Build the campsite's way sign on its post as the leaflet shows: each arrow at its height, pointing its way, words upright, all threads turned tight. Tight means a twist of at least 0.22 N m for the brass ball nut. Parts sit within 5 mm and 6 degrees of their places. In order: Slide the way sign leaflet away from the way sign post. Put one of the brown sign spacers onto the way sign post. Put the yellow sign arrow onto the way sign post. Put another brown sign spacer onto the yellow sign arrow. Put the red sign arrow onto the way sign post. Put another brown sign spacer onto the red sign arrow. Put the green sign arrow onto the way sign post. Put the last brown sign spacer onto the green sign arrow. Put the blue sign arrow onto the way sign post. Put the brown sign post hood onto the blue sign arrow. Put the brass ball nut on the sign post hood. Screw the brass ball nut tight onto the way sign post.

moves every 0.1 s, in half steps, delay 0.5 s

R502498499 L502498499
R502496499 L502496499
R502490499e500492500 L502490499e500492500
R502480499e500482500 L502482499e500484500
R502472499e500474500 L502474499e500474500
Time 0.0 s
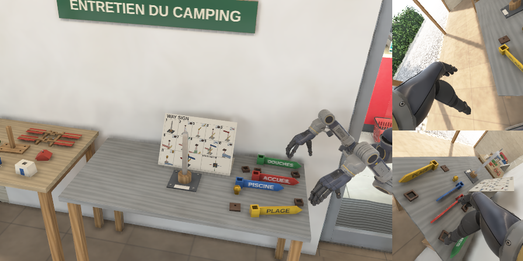C529 R641761652500600500402500480096t515488623i521606624m504606625r487607622l472604602e721763666 L632735533500600500598500520096t515512623i521394624m504394625r487393622l472396602e709735562

R502466499e500468498 L503466497e500468500
R502458499e500460500 L502458499e500460500
R502450499e498456501 L502452499e498456500
R502448499e495454503 L502448499e498452500
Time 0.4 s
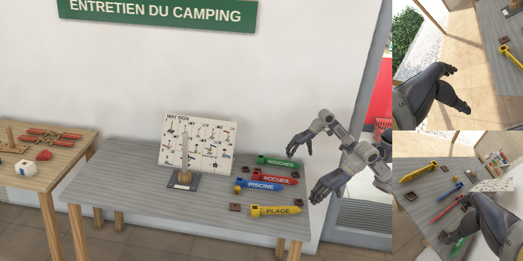C529 R641760652500600499402500480096t515488623i521606624m504606625r487607622l472604602e721762666 L632733533500600500598500520096t515512623i521394624m504394625r487393622l472396602e708734562

R502450499e497454503 L503450497e498454500
R502456499e500458502 L503458497e500460500
R502458499e498462500 L502460499e500462500
R502462499e500464498 L502462499e500462500
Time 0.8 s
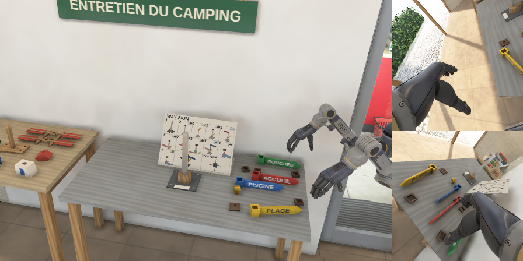C529 R641752652500600500402500480096t515488623i521606624m504606625r487607622l472604602e721755666 L632726533500600500598500520096t515512623i521394624m504394625r487393622l472396602e708727562

R502460499e500462498 L502460499e500462500
R502456499e500458500 L502456499e500460500
R503456497e500458500 L502458499e500460500
R502458499e500458500 L503458497e500458500
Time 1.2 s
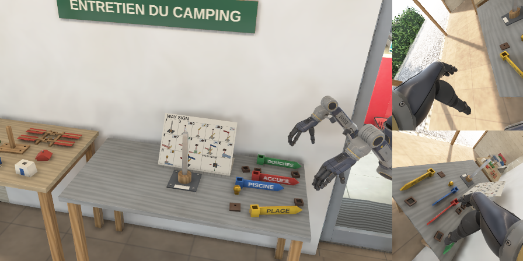C529 R641741652500600500402500480096t515488623i521606624m504606625r487607622l472604602e720745667 L632715533500600500598500520096t515512623i521394624m504394625r487393622l472396602e708717562

R502458499e500460500 L505458497e500460500
R502460499e500462500 L504460499e500460500
R502460499e500462500 L502462499e500462500
R502458499e498460500 L502458499e498460500
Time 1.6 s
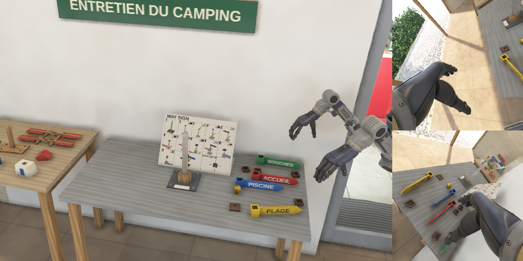C529 R641732652500600499402500480096t515488623i521606624m504606625r487607622l472604602e720736666 L632706533500600500598500520096t515512623i521394624m504394625r487393622l472396602e708708562

R502458499e498460500 L502458499e500460500
R503460497e500462498 L502460499e500460500
R503458497e500460498 L502458499e500460500
R502456499e500458500 L503456497e500458500
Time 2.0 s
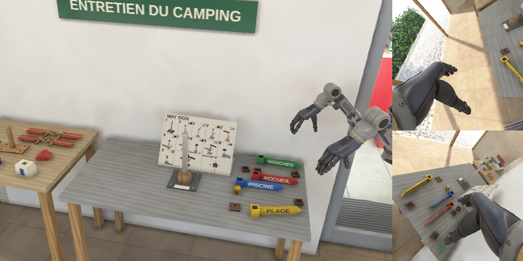C529 R641724652500600499402500480096t515488623i521606624m504606625r487607622l472604602e720727666 L633698533500600500598500520096t515512623i521394624m504394625r487393622l472396602e708699562

R502456499e500458500 L503458497e500458500
R502454499e500456500 L502456499e500458500
R502454499e500456500 L504454499e500456500
R504454499e500458500 L505456497e500458500
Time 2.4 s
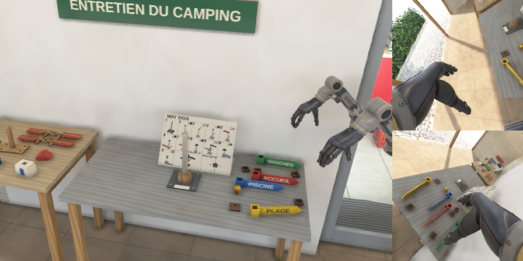C529 R641715652500600499402500480096t515488623i521606624m504606625r487607622l472604602e720719666 L632689533500600500598500520096t515512623i521394624m504394625r487393622l472396602e708690562

R504456499e498458500 L503456497e500458500
R503456497e500458500 L502456499e500458500
R503456497e500458500 L502456499e500458500
R502458499e500460500 L502460499e500460500
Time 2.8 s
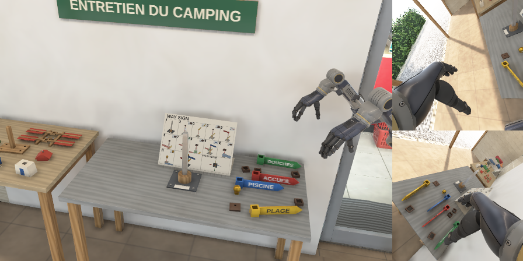C529 R641705652500600500402500480096t515488623i521606624m504606625r487607622l472604602e720709666 L632679533500600500598500520096t515512623i521394624m504394625r487393622l472396602e708681562

R502464499e500464498 L503466497e502464500
R502472499e503470495 L505474497e504472501
R502482499e503480497 L504482499e502482500
R503490497 L502490499
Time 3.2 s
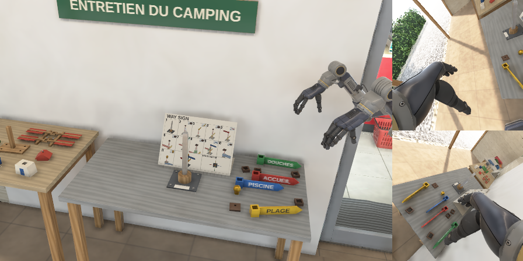C529 R641696652500600499402500480096t515488623i521606624m504606625r487607622l472604602e720700666 L632670533500600500598500520096t515512623i521394624m504394625r487393622l472396602e708671562

L502496499
hold
R502496499
hold
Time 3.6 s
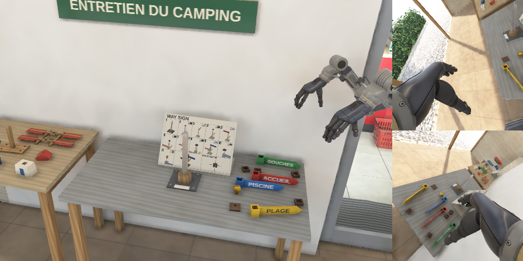C529 R641689652500600500402500481096t515488623i521606624m504606625r487607622l472604602e721692666 L633663533500600500598500520096t515512623i521394624m504394625r487393622l472396602e708664562

hold
B502501499
B506505497
B511510495
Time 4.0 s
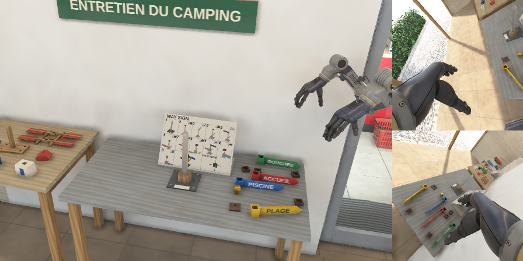C529 R641689652500600499402500480096t515488623i521606624m504606625r487607622l472604602e721691666 L632663533500600500598500520096t515512623i521394624m504394625r487393622l472396602e708663562

B516514493
B521519491
B526523489
B530527486
B534530484
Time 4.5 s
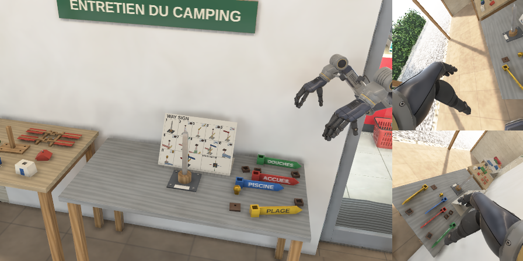C529 R641689652500600499402500481096t515488623i521606624m504606625r487607622l472604602e720691665 L631662533500600500598500519096t515512623i521394624m504394625r487393622l472396602e708663561

B539533482
B543536481
B545539480
B548542479
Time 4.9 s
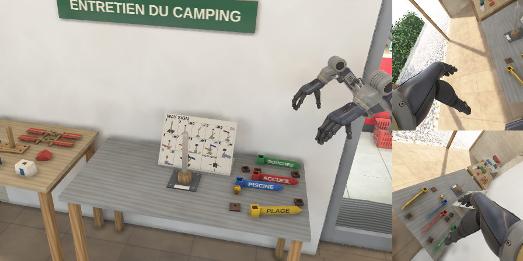C529 R636689644500600500401500484096t515488623i521606624m504606625r487607622l472604602e716691657 L622663525500600500599500516096t515512623i521394624m504394625r487393622l472396602e700663553

B551543477
B553545476
B553546476
B554547476
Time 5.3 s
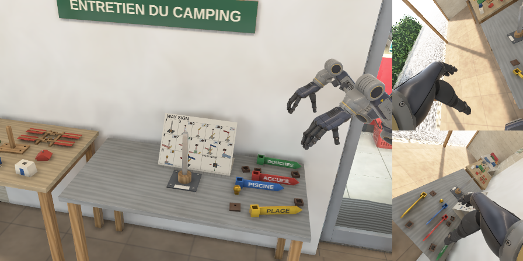C529 R627689633500600499401500490096t515488623i521606624m504606625r487607622l472604602e708691642 L607663515500600500599500511096t515512623i521394624m504394625r487393622l472396602e687663539

B555547475
B555547475
B554546476
B553545477
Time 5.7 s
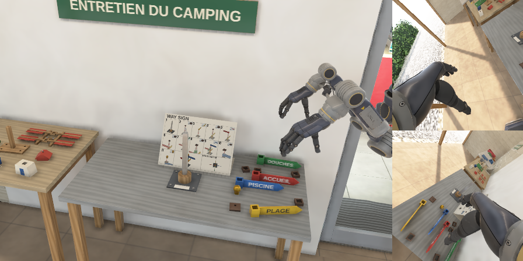C529 R614689619500600499400500496096t515488623i521606624m504606625r487607622l472604602e696691622 L586663502500600500600500504096t515512623i521394624m504394625r487393622l472396602e668663521

B551544477
B549542478
B546540479
B543537481
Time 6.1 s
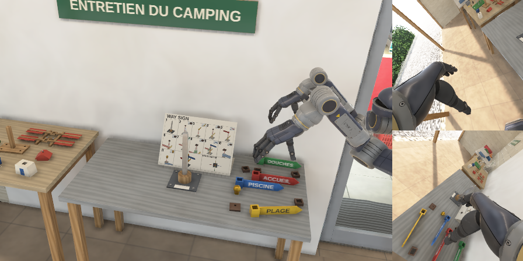C529 R599689605500600499400500504096t515488623i521606624m504606625r487607622l472604602e681691602 L562663491500600500600500496096t515512623i521394624m504394625r487393622l472396602e646663504

B540534482
B536531484
B532528485
B527524488
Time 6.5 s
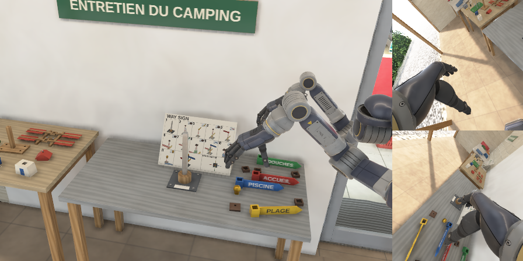C529 R584689593500600499401500511096t515488623i521606624m504606625r487607622l472604602e666691584 L540663482500600500599500489096t515512623i521394624m504394625r487393622l472396602e624663489

B522519490
B517515492
B513511494
B507507497
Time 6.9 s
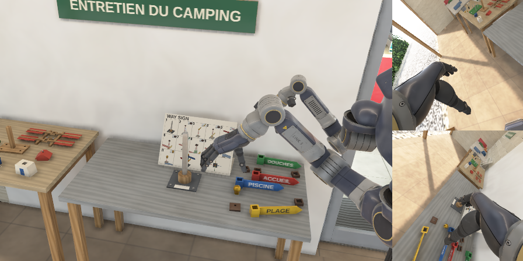C529 R573689585500600499401500516096t515488623i521606624m504606625r487607622l472604602e654691571 L522663476500600500599500484096t515512623i521394624m504394625r487393622l472396602e606663478

B503502498
B503500497
B507500493
B512500488
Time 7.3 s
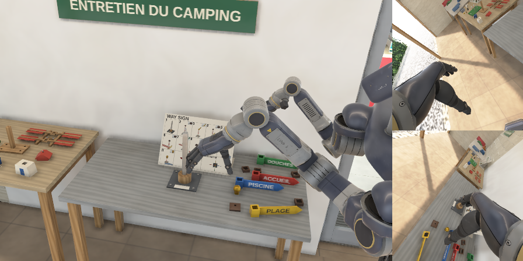C529 R566689580500600499402500519096t515488623i521606624m504606625r487607622l472604602e646691564 L513663473500600500598500481096t515512623i521394624m504394625r487393622l472396602e596663472

B517500483
B522501478
B526501474
B530500470
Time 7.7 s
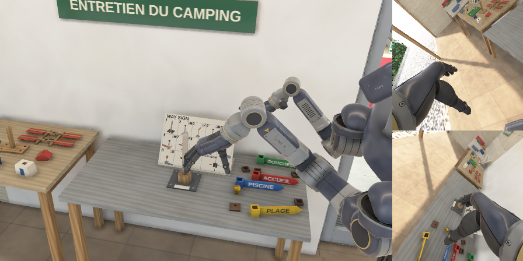C529 R566688581500600499402500520096t515488623i521606624m504606625r487607622l472604602e644691562 L512662474500600500598500480096t515512623i521394624m504394625r487393622l472396602e593663472

B533500465
B537500461
B541500458
B545500455
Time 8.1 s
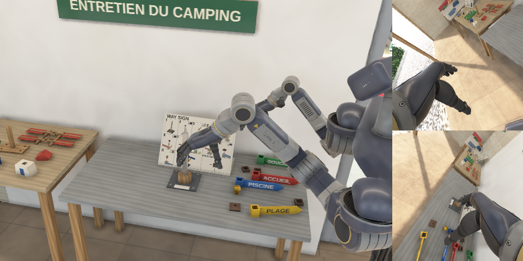C529 R565689586500600499403500526096t515488623i521606624m504606625r487607622l472604602e643691563 L505663483500600500597500475096t515512623i521394624m504394625r487393622l472396602e587663475

B547500451
B550500448
B553500446
B555499444
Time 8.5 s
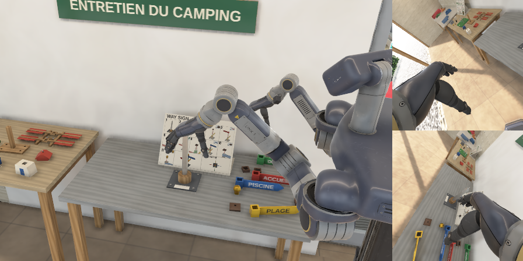C529 R567689596500600499407500536096t515488623i521606624m504606625r487607622l472604602e641691565 L495663500500600500593500464096t515512623i521394624m504394625r487393622l472396602e576663483

B557499442
B558499441
B559499439
B560499438
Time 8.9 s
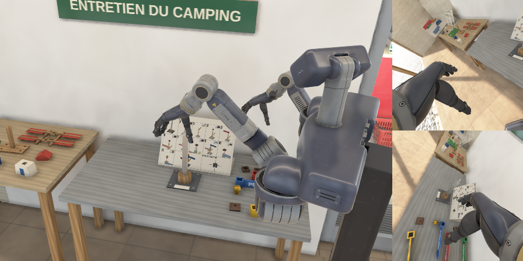C529 R569689609500600499413500550096t515488623i521606624m504606625r487607622l472604602e638691567 L484663525500600500587500451096t515512623i521394624m504394625r487393622l472396602e562663496

B561499438
B561499438
B561499438
B560499438
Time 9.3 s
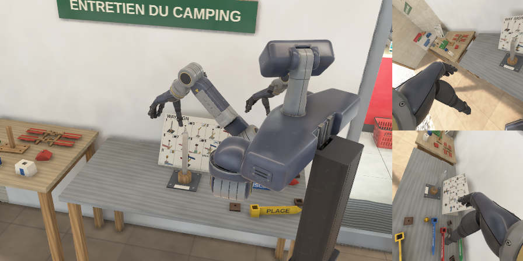C529 R575689625500600499423500564096t515488623i521606624m504606625r487607622l472604602e636691571 L476663557500600500577500436096t515512623i521394624m504394625r487393622l472396602e548663514

B559499439
B557499441
B556499443
B554500445
